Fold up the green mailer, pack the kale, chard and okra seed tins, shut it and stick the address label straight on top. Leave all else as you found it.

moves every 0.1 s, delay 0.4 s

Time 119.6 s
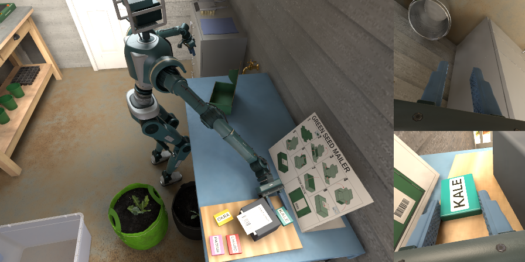C549 R590739338536534413408500462049e517683424 L492733643525595518444500583030e410705653

R494491516
R490485524
R488481531
R485481536
R482483538e469490483
R478491540502501500500e475492487
R475501542503502501500e480494491
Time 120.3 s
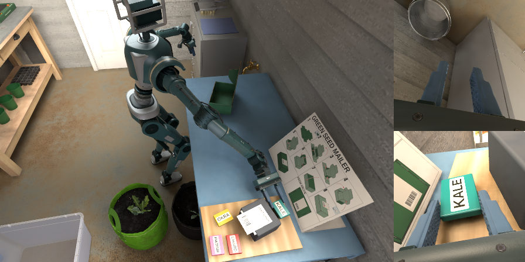C549 R586735346536534413407500462049e510676417 L492733643525595518444500583030e410705653

R472507542503502501500e485497493
R471509542504503501500
R470509542504503502500
R471509542504503502500
R474511536504503502500
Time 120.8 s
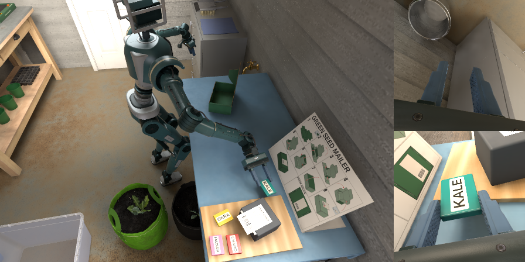C549 R574731369534538414407500463049e494671408 L492733643525595518444500583030e409705652

R480513529503503502500
R489515516
R496515505
R499510500
hold
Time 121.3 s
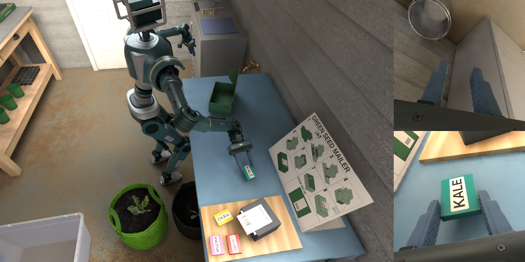C549 R560737390529545416406500467049e489669407 L492733643525595518444500583030e409705652

hold
hold
R500502500
R500504500500500500527
hold
hold
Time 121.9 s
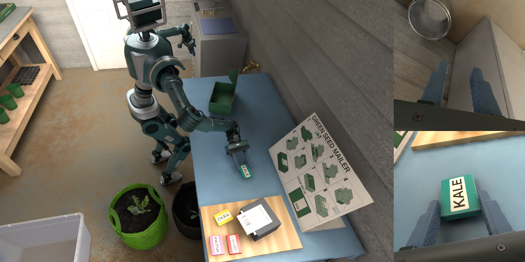C549 R558742393528545415405500468049e493670408 L492733643525595518444500583030e409705652

hold
hold
hold
R500499499503500501500
R501496497516500506500
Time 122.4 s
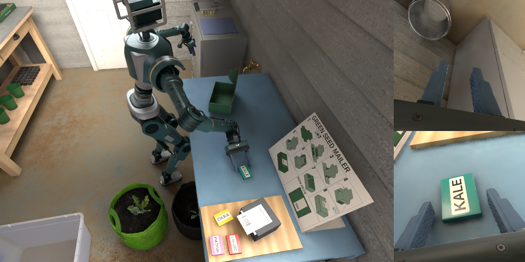C549 R558743393528545415405500468074e494670408 L492733643525595518444500583030e409705652

R501493495530500511500e462497489
R501495495537500512500e465501492
R502500496538499513500e481503495
R502503496538499513500e498504499
R501503496538499513500e511505501
